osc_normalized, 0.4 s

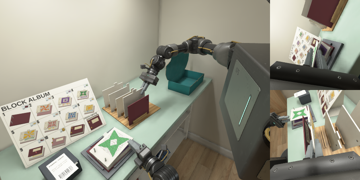R 528 -282 160, 34 63 -70, 88 -48 0, 4. L 491 24 63, 84 -54 0, -9 -14 -99, 14. Base. Camera 299 459 620, 30 -82 -50, -95 -32 -5

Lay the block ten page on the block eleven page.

[-0.037, -0.043, 0.560, 0.013, -0.009, 0.010, 1.00, -0.091, 0.039, 0.136, -0.093, 0.054, -0.105, 0.74, 0.000, 0.000, 0.000]
